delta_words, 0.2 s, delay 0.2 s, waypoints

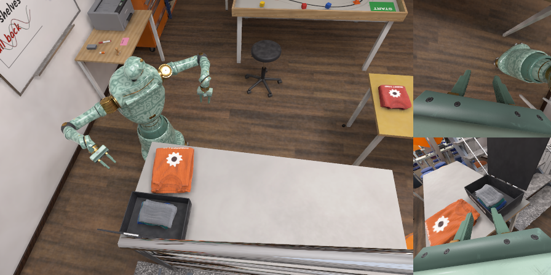R -728 1439 736, 70 47 -54, -61 0 -79, 41. L -155 1589 1329, -9 99 -14, -97 -6 21, 51. Base. Camera 1766, -8 85 53, 100 9 0

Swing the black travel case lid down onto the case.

R right 1 L right 1 tipaway 0 B468443523
